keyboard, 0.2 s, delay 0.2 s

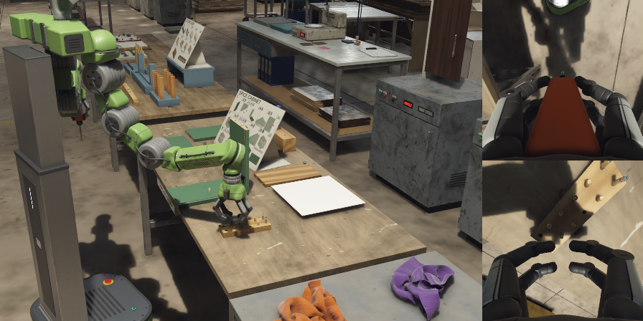R -29 923 1668, 0 100 0, 90 0 -43, 18, tips 19 -17 130, 18 17 130, -18 17 130, -18 -17 131. L -805 842 2575, 0 100 0, -97 0 -25, 35, tips 20 25 145, 18 -26 146, -18 -25 146, -18 26 146. Base. Camera 988, 0 39 92, 100 0 0

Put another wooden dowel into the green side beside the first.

R> f16 L> x15
